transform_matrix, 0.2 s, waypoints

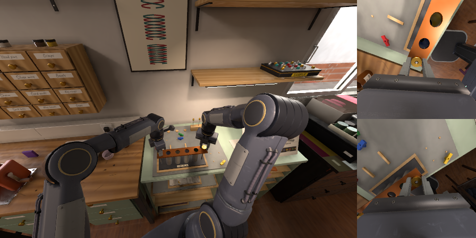R 369 -395 152, 0 0 -100, -80 -60 0, 27. L 466 -149 154, 0 0 -100, -100 4 0, 29. Base. Camera 48 -43 737, 68 -37 -63, -48 -88 0
right matrix: 0.601 -0.799 -0.002 0.369 -0.799 -0.601 0.004 -0.395 -0.004 -0.001 -1.000 0.152; gripper: 0.027
left matrix: -0.043 -0.999 -0.001 0.466 -0.999 0.043 0.004 -0.149 -0.003 0.002 -1.000 0.154; gripper: 0.029
base: 0.000 0.000 0.000

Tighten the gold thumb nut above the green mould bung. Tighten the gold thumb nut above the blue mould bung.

right matrix: 0.207 -0.978 0.005 0.369 -0.978 -0.207 0.000 -0.396 0.002 -0.005 -1.000 0.152; gripper: 0.024
left matrix: -0.461 -0.887 -0.001 0.466 -0.887 0.461 0.005 -0.149 -0.004 0.003 -1.000 0.155; gripper: 0.024
